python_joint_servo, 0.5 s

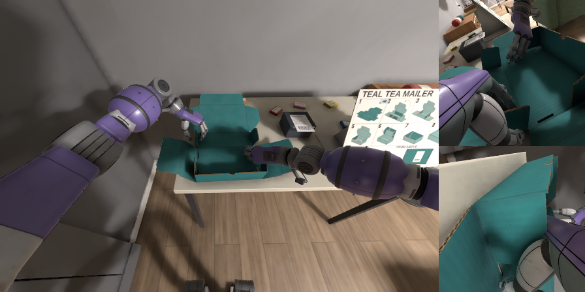R joints 83 58 -91 101 62 -7 -59, 542 -153 24, 75 4 -66, -6 100 0, 33, tips 15 23 124, 21 71 126, 4 71 125, -13 71 122. L joints 91 17 -53 41 91 -84 -70, 590 101 71, -17 -1 -99, -6 100 0, 28, tips 15 -25 124, 21 -68 125, 4 -69 126, -13 -69 122. Torso joints 423. Base. Head 0 50. Camera 166 0 520, 64 0 -77, 0 -100 0
right.servo_j([1.442, 1.007, -1.587, 1.760, 1.076, -0.125, -1.023])
right.gripper.move(0.033)
right.move_thumb(0.015, 0.023, 0.124)
right.move_index(0.021, 0.071, 0.126)
right.move_middle(0.004, 0.071, 0.125)
right.move_ring(-0.013, 0.071, 0.122)
left.servo_j([1.584, 0.302, -0.927, 0.708, 1.585, -1.471, -1.223])
left.gripper.move(0.028)
left.move_thumb(0.015, -0.025, 0.124)
left.move_index(0.021, -0.068, 0.125)
left.move_middle(0.004, -0.069, 0.126)
left.move_ring(-0.013, -0.069, 0.122)
torso.move(0.423)
base.move(0.000, 0.000, 0.000)
head.move(-0.001, 0.872)

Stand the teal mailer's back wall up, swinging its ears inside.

right.servo_j([1.461, 1.008, -1.636, 1.744, 1.090, -0.069, -1.044])
right.gripper.move(0.032)
right.move_thumb(0.016, 0.024, 0.124)
right.move_ring(-0.013, 0.070, 0.122)
left.servo_j([1.634, 0.236, -0.935, 0.547, 1.588, -1.518, -1.271])
left.move_thumb(0.014, -0.025, 0.125)
